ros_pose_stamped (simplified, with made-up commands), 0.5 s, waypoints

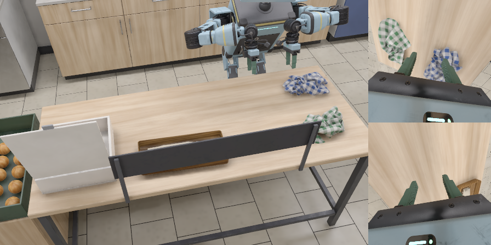R 496 -189 223, 34 0 -94, 94 -1 34, 60. L 498 36 223, 34 0 -94, -94 1 -34, 60. Base. Camera 1931 -813 1386, -69 11 -71, 20 98 -3
right_pose: {position: {x: 0.4960, y: -0.1887, z: 0.2233}, orientation: {x: 0.700, y: 0.693, z: 0.125, w: 0.121}}
right_gripper: {position: 0.0601}
left_pose: {position: {x: 0.4980, y: 0.0361, z: 0.2230}, orientation: {x: -0.693, y: 0.700, z: -0.121, w: 0.121}}
left_gripper: {position: 0.0603}
base: {forward: 0.0000, left: 0.0000, turn_left: 0.000}

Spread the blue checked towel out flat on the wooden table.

right_pose: {position: {x: 0.4962, y: -0.1889, z: 0.2228}, orientation: {x: 0.700, y: 0.693, z: 0.125, w: 0.120}}
left_pose: {position: {x: 0.4985, y: 0.0357, z: 0.2227}, orientation: {x: -0.693, y: 0.700, z: -0.121, w: 0.121}}
base: {forward: -0.0089, left: 0.0588, turn_left: -0.001}
